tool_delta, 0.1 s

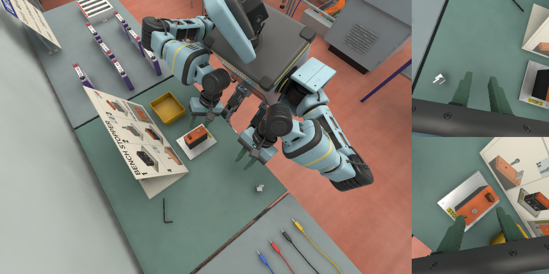R -38 666 362, -30 92 -23, -92 -35 -19, 54. L 119 638 197, -34 89 -30, -67 -1 74, 28. Base. Camera 810, -1 91 42, 100 1 0

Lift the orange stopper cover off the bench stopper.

R499498501495504543500 L500500500 B500500500
